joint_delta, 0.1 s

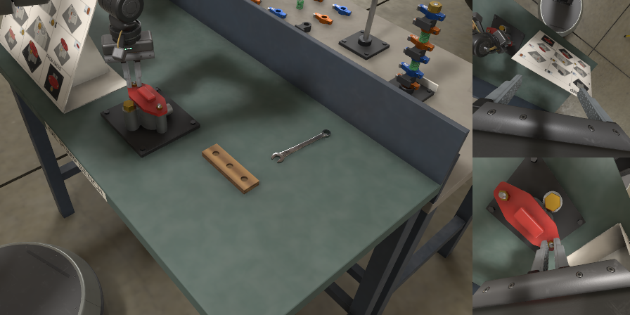R joints 84 39 -108 115 -72 -14 122, 436 -261 93, 0 0 -100, -68 73 0, 12. L joints 148 -7 -130 98 -33 51 -160, 458 -8 447, 0 0 -100, 0 100 0, 110. Torso joints 853. Base. Camera -260 -934 803, 61 34 -72, 50 -86 2

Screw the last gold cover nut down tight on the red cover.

R492501513501489497819488 L501500501501500500501500 B500500500
